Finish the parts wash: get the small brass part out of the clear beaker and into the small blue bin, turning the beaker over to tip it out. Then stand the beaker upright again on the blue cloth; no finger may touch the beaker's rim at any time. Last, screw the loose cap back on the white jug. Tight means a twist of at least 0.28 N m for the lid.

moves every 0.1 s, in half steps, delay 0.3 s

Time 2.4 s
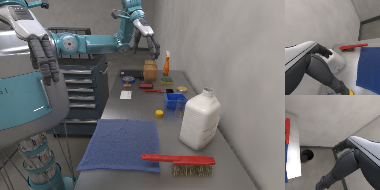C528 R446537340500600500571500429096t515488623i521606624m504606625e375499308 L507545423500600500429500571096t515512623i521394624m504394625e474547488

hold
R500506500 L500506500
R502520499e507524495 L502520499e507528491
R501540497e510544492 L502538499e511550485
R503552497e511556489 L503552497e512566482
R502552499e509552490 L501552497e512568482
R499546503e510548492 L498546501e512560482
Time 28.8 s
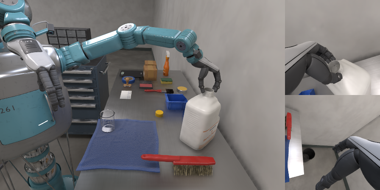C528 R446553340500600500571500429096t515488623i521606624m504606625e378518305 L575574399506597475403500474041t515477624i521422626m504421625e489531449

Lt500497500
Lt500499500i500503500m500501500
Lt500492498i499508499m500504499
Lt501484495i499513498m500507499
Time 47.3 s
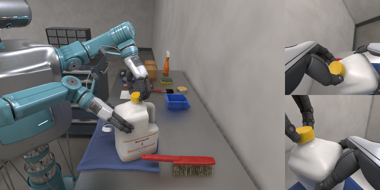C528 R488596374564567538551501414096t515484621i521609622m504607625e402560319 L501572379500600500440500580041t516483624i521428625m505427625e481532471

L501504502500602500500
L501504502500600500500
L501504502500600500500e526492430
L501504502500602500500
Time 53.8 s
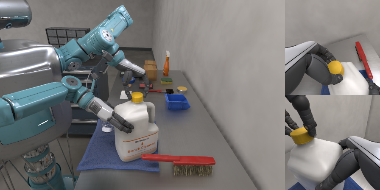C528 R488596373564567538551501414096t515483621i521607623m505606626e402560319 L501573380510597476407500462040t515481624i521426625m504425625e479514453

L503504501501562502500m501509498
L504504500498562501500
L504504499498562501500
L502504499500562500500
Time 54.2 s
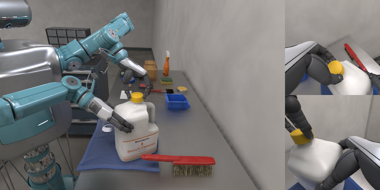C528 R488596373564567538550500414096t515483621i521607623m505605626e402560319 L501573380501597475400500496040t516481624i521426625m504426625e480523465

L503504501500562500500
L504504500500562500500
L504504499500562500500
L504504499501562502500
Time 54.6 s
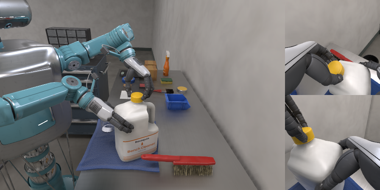C528 R488596373564567538550500414096t515483621i521607623m505606626e402560319 L501573380490597477408500539040t516481624i521427625m504426625e480534475

L504504499501560502500
L504504499498560501500
L502504499498562501500
L504504499500562500500e516494470
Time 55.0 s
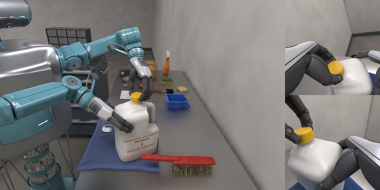C528 R488596374564567538550500414096t515483621i522607623m505606626e402560319 L501573380481597483433500575040t516481624i521427625m504426625e480539477

L503504497500562500500
L503504497501562502500
L502504499501562502500t498476494i500515497
L501504497500562500500
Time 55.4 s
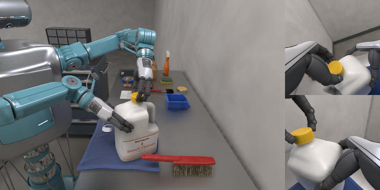C528 R488596374564567538550500414096t516483621i522607623m505606626e402560319 L501573380476597492471500596040t516481624i521427625m504426625e482539474

L499504498500564500500
L499504498502564499500
L499502498502564499500t493476494
L499502498502560499500
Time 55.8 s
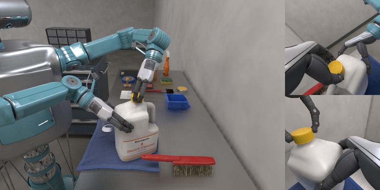C528 R488596374564567537550500413096t516483621i521607623m504605626e402560319 L501573380474597503513501599039t519481624i521427625m504427625e486536464

L499502498501554502500t490477494
Rt495518503i500488503 L500502500501540502500
L500502500t488477494
Rt493518503 L500502500502508499500
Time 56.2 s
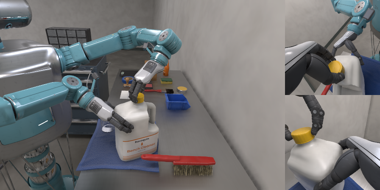C528 R488596374564567537550500413096t518483621i521607623m504605626e402560320 L501574380478597513553500585038t521481624i521428625m504427625e489533451

Lt486478493m502508498
hold
Rt491517502 Lt494484497i500510498m501507499
L501498502t496494499i500503499m501502499
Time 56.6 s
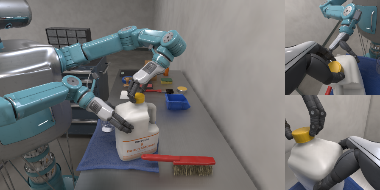C528 R488596374564567537549501413096t519484621i521607623m504606626e402560320 L501574380480597517566500575036t522479624i521429625m503427625e490533445

L503496501500502500500t500501500i500499500m500499500
L503496501500496500500t499501500i500499500
L502496499500488500500t499502500i500499500m500498500
L500496500500484500500t499502500i500499500m500498500
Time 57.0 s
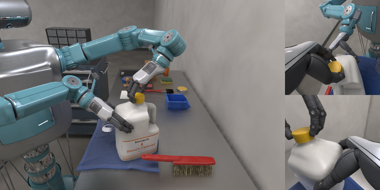C528 R488596374564567537549501413096t518484621i521607622m504606626e402560320 L501574380481597517566500575037t522480624i522429625m503427625e490533445

L501498502500480500500t498505500i500495500m500495500
L503500501500472500500t494509500i499491500m501493500
L503500501500462500500t493507500i499491500
L501500502500452500500t495504500i499496500
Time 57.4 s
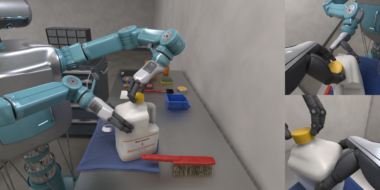C528 R489596374564567538550501413096t516484621i521607623m505606626e402560319 L501573380479597516561500579043t523483624i522425625m503424625e490533448

L500500504500446500500t497500500
L500500504500444500500i500501500
L499500503500442500500
L501500502500442500500e483520554
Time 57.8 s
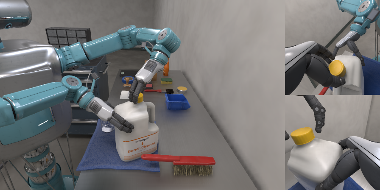C528 R488596374564567538551501414096t514484621i522607623m505606626e402560319 L502573380476597510538500592058t516490625i521416625m504417625e488533456

L501500502500442500500
L499500503498442501500
L498500501498440501500
L498500501500440500500
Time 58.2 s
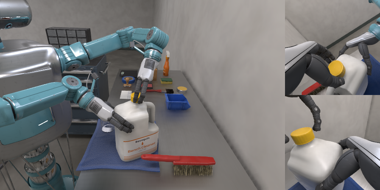C528 R488596374564567538551501414096t514484621i522607623m505606626e402560319 L501573380474597500498499600057t515489625i521417625m504417625e485536468

Rt497517503 L499500503500442500500
L499500503500442500500
L499500503500442500500
L498498501500448500500
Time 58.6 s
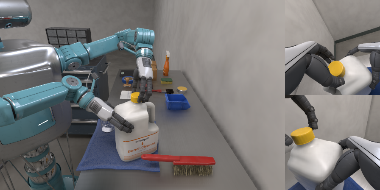C528 R488596374564567538551501414096t514484621i522607623m505606626e402560319 L501573380476597490461500592057t515489625i521417625m504417625e481539476

L498500501501456502500
L500500500501474502500
L502500499500490500500
Rt498517503m500486501
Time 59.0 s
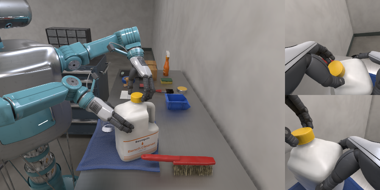C528 R488596374564567538550501414096t514484621i522607623m505606626e402560319 L501573380484597480425500566057t515489625i521417625m504417625e480538478

hold
hold
Rt499508502i500494502m500493501 L500500500t500495500i500505500m501505500
R500500500t499500500i500500501m501500500
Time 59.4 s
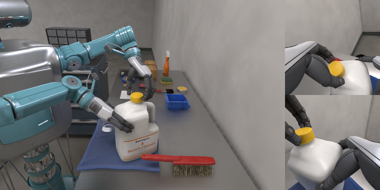C528 R488596374564567538550501414096t515484621i522607623m505606626e402560319 L501573380486597479417500556057t515489625i521417625m504417625e480537477

Rt499499499i500501499m500501499 Li500505500
Rt499499499i500501499m500502499 Lt500496500i500505500m500504500
Rt499499499i500501499m500503499 Lt500496500i500505500m500504500
Rt500498498i500503498m500503498 Lt500496500i500505500m500504500
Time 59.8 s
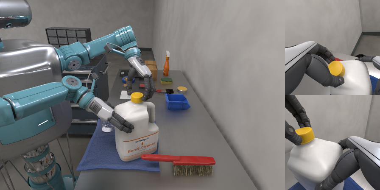C528 R488596374564567538550501414096t515483620i522608622m505606626e402560319 L501573380485597479418500557051t515486625i521421625m504421625e480537477

Rt500493495i500510493m500512492 Lt500501500i501500500m500504500
Rt502488492i500516489m500515489 Lt500496499i500502499m500501500
Rt498487491i499516489m499516488 Lt501487498i500507499m500502500
Rt500491494i499509494m499510492 Lt501479496i499512498m500504499
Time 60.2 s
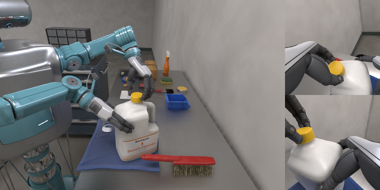C528 R488596374564567538551500414096t515480619i522610621m505609624e402560319 L501573380485597479418500557044t515484625i521425626m504425625e480537477

Ri500504497 Lt502478495i499513497m500506498
Rt501498498i500501499m500502498 Li499515497m500508498
Lt502479496
Lm500508498
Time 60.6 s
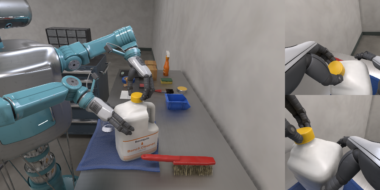C528 R488596374564567538551500414096t514467610i521627610m504626612e402560319 L501573380485597479418500557041t515482624i521426625m504425625e480537477

hold
hold
R495492498
R486478493
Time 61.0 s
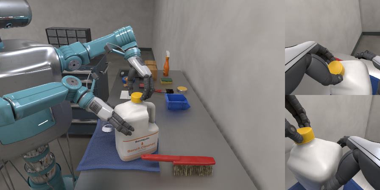C528 R488596374564567538551500414096t515465608i521628609m504628610e402560319 L501573380486597479418500557040t515481624i521427625m504426625e480537477

R474462484
R463446478
R457436474
R455432473
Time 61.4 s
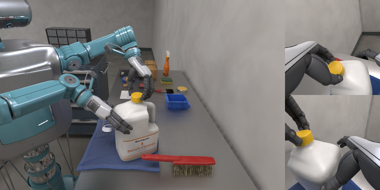C528 R487593373564567538551500414096t515465608i521628609m504628610e402559318 L501573380485597479418500557040t515481624i521427625m504426625e480537477

R458440476e475450469 L500496500
R469454482e479450478 L500492500
R480470488e484462487 L505484502
Re494486496 L517478506500498500500
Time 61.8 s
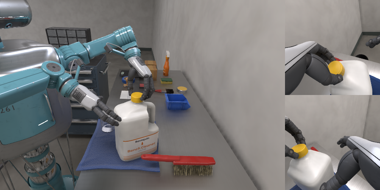C528 R478580367564567538551500414096t515465608i521628609m504628610e397552310 L501573380485597479418500557040t515481624i521427625m504426625e480537477

R497496499 L534474510500496500500
L553474514500494500500
L570478520500492500500
L582486523499492498500
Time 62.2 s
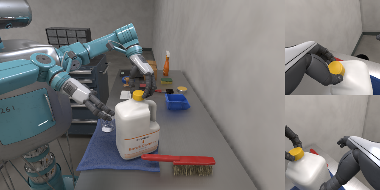C528 R474575365564567538551500414096t515465608i521628609m504628610e393544307 L504570381485597479417500556040t515481625i521427625m504426625e480536477

L589492525499490498500
L592494526500490500500
L592494526500490500500e512496480
L591496524499490498500
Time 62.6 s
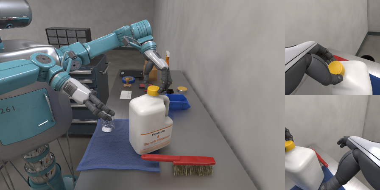C528 R474575365564567538551500414096t515465608i521628609m504628610e393544307 L519567385487597478414500551040t515481625i521427625m504426625e480536476

L591498524499490498500
L589498525499490498500
L589500525499490498500
L592502526501490497500
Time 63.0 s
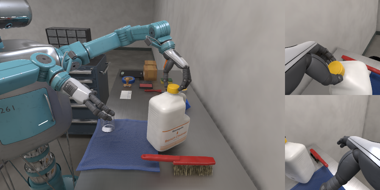C528 R474575365564567538551500414096t515465608i521628609m504628610e393544307 L538567390488597477411499545040t515481625i521427625m504426625e482535472

L589504525502490499500
L587504524500490500500
L577506521499490498500
L565510517499492498500
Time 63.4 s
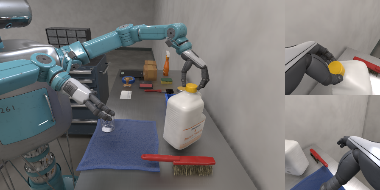C528 R474575365564567538551500414096t515465608i521628609m504628610e393544307 L558568395490597476408500539040t515481625i521427625m504426625e485532464

L545514515
L525518509500496500500
L510514504
L503506501
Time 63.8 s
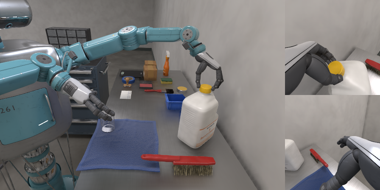C528 R474575365564567538551500414096t515465608i521628609m504628610e393544307 L573571399491597476406499534040t515481625i521427625m504426625e489534451

L500502500
hold
hold
hold
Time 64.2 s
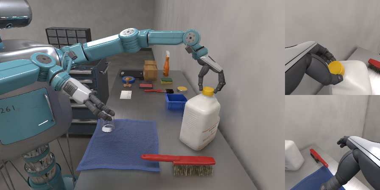C528 R474575365564567538551500414096t515465608i521628609m504628610e393544307 L575574399491597475406500533040t515481625i521427625m504426625e491536447

L498502501t501489498i500507499m500504499
Lt499500500i500501500m500501500
Lt500501500i500499500m500499500
Lt500502500i500498500m500498500
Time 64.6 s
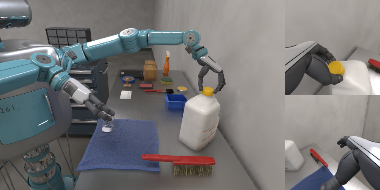C528 R474575365564567538551500414096t515465608i521628609m504628610e393544307 L575574399491597475406500533040t515481625i521427625m504426625e491536447

Lt500502500i500498500m500498500
Lt500503500i500498500m500497500
Lt500507500i500492500m500491500
L501500502t500511500i500485500m500484500
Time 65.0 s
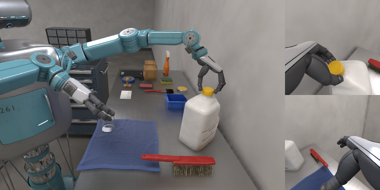C528 R474575365564567538551500414096t515465608i521628609m504628610e393544307 L575574399491597475405500533045t515483625i521424626m504424625e491536448

Lt500515500i500482499m500484500
Li500489500m500491500
Li500496500
hold
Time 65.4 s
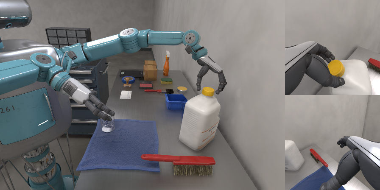C528 R474575365564567538551500414096t515465608i521628609m504628610e393544307 L575574400491597476405500533065t515492625i521413626m504411625e491536448

hold
hold
Lt500499500
hold
